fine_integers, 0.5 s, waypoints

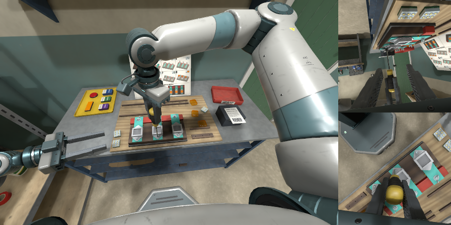R 418 20 214, -2 -1 -100, 75 67 -2, 29. L 373 239 155, 33 -91 -26, 94 34 0, 54. Base. Camera 130 -6 574, 65 -7 -75, -11 -99 0
41766,2005,21435,-12780,-28539,263,2892,37329,23860,15536,10982,15771,-8469,5432,0,0,0

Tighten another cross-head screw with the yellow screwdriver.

41744,1806,21235,-26833,-15879,96,2046,37358,23846,15545,10981,15774,-8468,5432,26,-25,2
